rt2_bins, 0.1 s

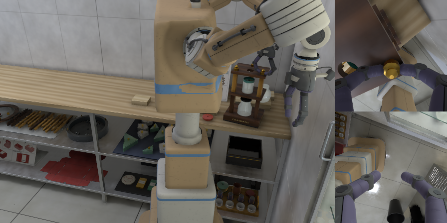R 265 -332 421, 0 0 -100, 3 -100 0, 33, tips 0 -25 146, 0 24 147. L 391 311 284, 0 0 -100, 58 -81 0, 20, tips 0 20 130, 0 -17 130. Base. Camera -87 -1032 838, 1 87 -49, 100 -1 0

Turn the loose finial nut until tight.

0 128 128 128 128 128 128 188 128 128 128 128 128 128 128 128 128 128 127 84 244 128 128 128 128 128 128 128 128 128
